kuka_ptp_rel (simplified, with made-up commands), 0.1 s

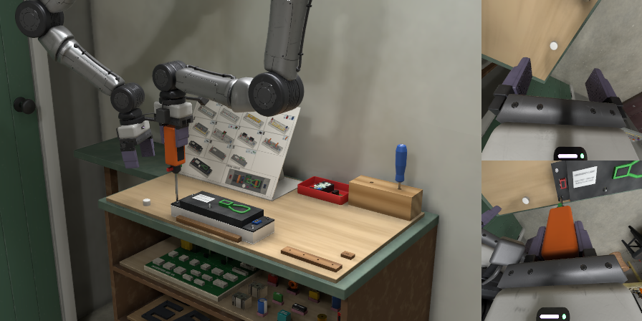R joints -2 -1 -87 95 -2 -96 92, 42 129 232, -1 -1 -100, -9 -100 1, 42. L joints -23 53 -63 112 0 -48 1, 33 251 162, 4 -13 -99, -96 -30 0, 94. Torso joints 738. Base. Camera -1215 -943 737, 78 53 -33, 56 -83 -1

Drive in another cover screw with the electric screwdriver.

R: GRIP(32.0)
